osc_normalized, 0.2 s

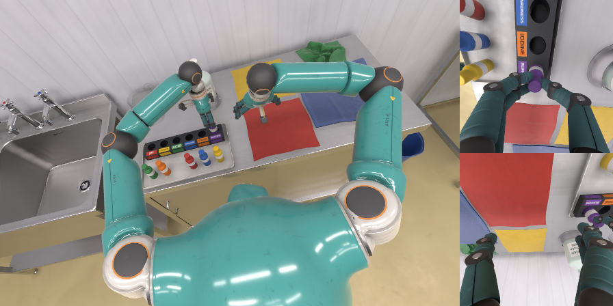R 460 -119 1079, 43 1 -90, 0 100 1, 126, tips 0 -75 146, 12 74 147, -12 74 147. L 527 60 1000, 1 -1 -100, 100 0 1, 12, tips 0 15 145, 12 -13 146, -12 -15 147. Base. Camera -56 -32 1665, 53 5 -85, -18 -97 -18

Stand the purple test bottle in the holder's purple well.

[0.000, 0.000, 0.000, 0.000, 0.000, 0.000, -1.00, 0.000, 0.000, 0.000, 0.000, 0.000, 0.000, 0.000, 0.000, 0.000, 0.000, 0.000, -0.033, 0.000, 0.000, 0.000, 1.00, 0.000, 0.000, 0.000, 0.000, 0.000, 0.000, 0.000, 0.000, 0.000, 0.000, 0.000, 0.000]
